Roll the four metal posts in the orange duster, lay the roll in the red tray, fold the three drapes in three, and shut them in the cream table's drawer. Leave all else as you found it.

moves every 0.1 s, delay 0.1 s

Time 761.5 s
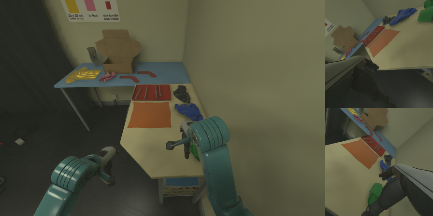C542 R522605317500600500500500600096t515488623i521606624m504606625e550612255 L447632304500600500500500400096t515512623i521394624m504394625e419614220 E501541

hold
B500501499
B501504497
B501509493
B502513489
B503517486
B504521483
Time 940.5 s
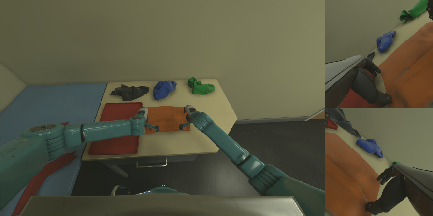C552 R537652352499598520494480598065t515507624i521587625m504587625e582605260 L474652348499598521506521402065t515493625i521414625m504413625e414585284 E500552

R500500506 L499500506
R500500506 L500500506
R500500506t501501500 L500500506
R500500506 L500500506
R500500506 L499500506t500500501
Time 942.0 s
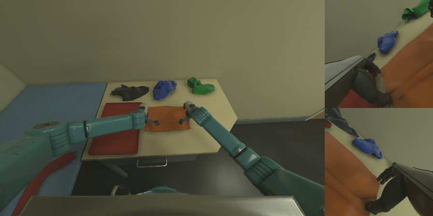C552 R537652359499598520494480598065t515507624i521587625m504587625e580604265 L474652355499598521506521402065t515494625i521414625m504413625e416584285 E500552

Lt499498500
hold
R500501501 L500501501
R501501503 L500501503
R501501504t498500500 L499501504
R501501505 L499501505
R501501505t498501500 L499501506
R501501504 L499500506
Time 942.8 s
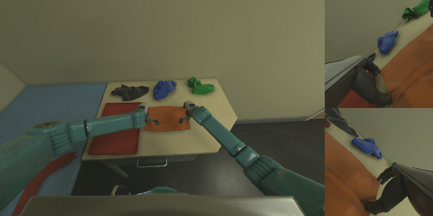C552 R537652361499598520494480598066t515506624i521587625m504587625e579603266 L473652356499598521506521402065t515493625i521414625m504413625e417584286 E500552

R501501504 L499500505
R501501505 L499500505
R501500505 L499500506t500500499
R501500504t500502500 L500500505
R501500503 L500501504t500501500
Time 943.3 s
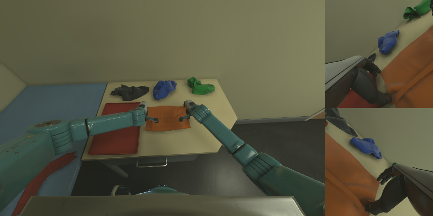C552 R538652363499598520494480598066t514506624i521587625m504587625e578603268 L473652359499598521506521402064t515492624i521414625m504413625e418584286 E500552

R500500502
hold
R500501501
Rt501501500
hold
R500500500 L500500500t501501500
R500498500 L500498500
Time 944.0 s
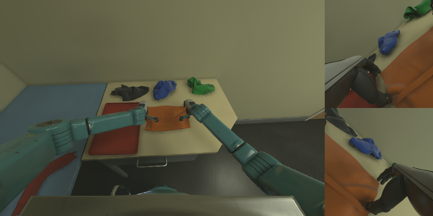C552 R538652363499598520494480598065t515507624i521587625m504587625e578602268 L473652360499598521506521402065t515493624i521414625m504413625e418584287 E500552

R500495500 L500495501499500500500
R500491501t500499500 L501491501
R500489501499500500500 L501489501499500500500
R499488500 L501488501
R499487500 L500487501498500500500
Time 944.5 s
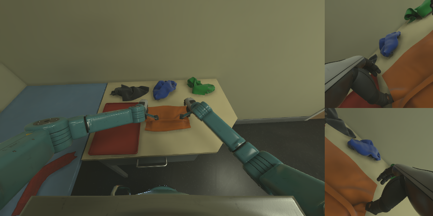C552 R538647363499598519494481598065t515507624i521587625m504587625e579602269 L473648360499598519506520402065t516493624i521414625m504413625e417582287 E500552

R499487501499500501500 L500487501
R499490501 L501489500
R499493500499499500500 L501493500499500500500
R500496500 L500496501
L500498501
